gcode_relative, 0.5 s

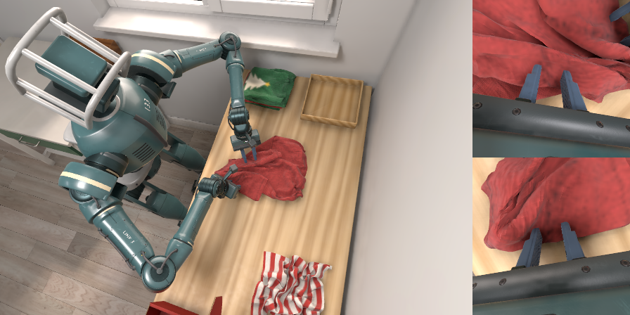R 367 -7 17, 14 41 -90, 96 -28 2, 31. L 400 121 24, 21 -35 -91, -86 -51 0, 31. Base. Camera 627 -311 1045, -25 37 -89, 94 29 -14

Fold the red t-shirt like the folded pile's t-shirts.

T1 G91 G1 X-0.6 Y0.3 Z-0.6 A0.2 B0.0 C0.0 S27.8
T2 G91 G1 X0.0 Y0.2 Z-3.9 A0.0 B0.0 C0.0 S28.6
